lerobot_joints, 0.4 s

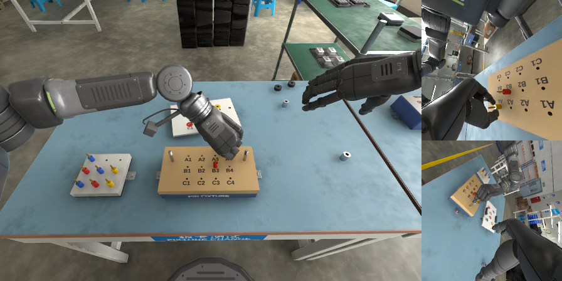R joints 96 77 -66 118 107 -67 -47, 449 -271 1003, 41 -7 -91, 16 99 0, 96, tips 15 -12 123, 21 106 124, 4 106 125, -13 107 122, -28 104 102. L joints 97 27 -93 99 122 -55 -94, 427 -49 873, 29 -37 -88, 81 58 2, 5, tips 14 -33 124, 16 -60 126, 7 -45 62, -10 -43 56, -21 -42 51. Torso joints 203. Base. Head 0 44. Camera 141 -2 1281, 62 0 -79, 0 -100 0
{"right_j1.pos": 96.1, "right_j2.pos": 76.9, "right_j3.pos": -66.1, "right_j4.pos": 117.7, "right_j5.pos": 107.1, "right_j6.pos": -66.8, "right_j7.pos": -46.7, "right_grip.pos": 100, "right_thumb_x.pos": 15.0, "right_thumb_y.pos": -12.0, "right_thumb_z.pos": 123.1, "right_index_x.pos": 21.1, "right_index_y.pos": 105.7, "right_index_z.pos": 124.2, "right_middle_x.pos": 4.0, "right_middle_y.pos": 106.3, "right_middle_z.pos": 125.3, "right_ring_x.pos": -12.5, "right_ring_y.pos": 106.7, "right_ring_z.pos": 121.6, "right_little_x.pos": -28.1, "right_little_y.pos": 104.4, "right_little_z.pos": 102.2, "left_j1.pos": 97.0, "left_j2.pos": 27.3, "left_j3.pos": -92.8, "left_j4.pos": 99.2, "left_j5.pos": 121.9, "left_j6.pos": -55.1, "left_j7.pos": -93.6, "left_grip.pos": 5, "left_thumb_x.pos": 14.5, "left_thumb_y.pos": -32.9, "left_thumb_z.pos": 123.8, "left_index_x.pos": 15.7, "left_index_y.pos": -59.7, "left_index_z.pos": 126.2, "left_middle_x.pos": 7.0, "left_middle_y.pos": -45.3, "left_middle_z.pos": 62.4, "left_ring_x.pos": -9.8, "left_ring_y.pos": -43.0, "left_ring_z.pos": 56.3, "left_little_x.pos": -21.5, "left_little_y.pos": -42.1, "left_little_z.pos": 51.3, "t1.pos": 203.0, "forward.pos": 0.0, "left.pos": 0.0, "turn_left.pos": 0.0, "pan.pos": 0.0, "tilt.pos": 44.1}

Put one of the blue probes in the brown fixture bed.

{"right_j1.pos": 96.3, "right_j2.pos": 76.9, "right_j3.pos": -66.0, "right_j4.pos": 117.8, "right_j5.pos": 107.0, "right_j6.pos": -66.9, "right_j7.pos": -46.5, "right_grip.pos": 100, "right_thumb_x.pos": 14.9, "right_thumb_y.pos": -12.0, "right_thumb_z.pos": 123.1, "right_index_x.pos": 21.1, "right_index_y.pos": 105.6, "right_index_z.pos": 124.3, "right_middle_x.pos": 3.9, "right_middle_y.pos": 106.3, "right_middle_z.pos": 125.3, "right_ring_x.pos": -12.6, "right_ring_y.pos": 106.7, "right_ring_z.pos": 121.6, "right_little_x.pos": -28.2, "right_little_y.pos": 104.3, "right_little_z.pos": 102.2, "left_j1.pos": 103.3, "left_j2.pos": 34.0, "left_j3.pos": -89.8, "left_j4.pos": 103.9, "left_j5.pos": 127.2, "left_j6.pos": -59.8, "left_j7.pos": -90.6, "left_grip.pos": 12, "left_thumb_x.pos": 14.4, "left_thumb_y.pos": -28.6, "left_thumb_z.pos": 123.8, "left_index_x.pos": 14.7, "left_index_y.pos": -65.3, "left_index_z.pos": 125.1, "left_middle_x.pos": 6.0, "left_middle_y.pos": -43.9, "left_middle_z.pos": 68.5, "left_ring_x.pos": -9.7, "left_ring_y.pos": -41.4, "left_ring_z.pos": 60.6, "left_little_x.pos": -21.5, "left_little_y.pos": -40.8, "left_little_z.pos": 55.5, "t1.pos": 202.2, "forward.pos": 0.0, "left.pos": 0.0, "turn_left.pos": 0.0, "pan.pos": 0.0, "tilt.pos": 44.1}
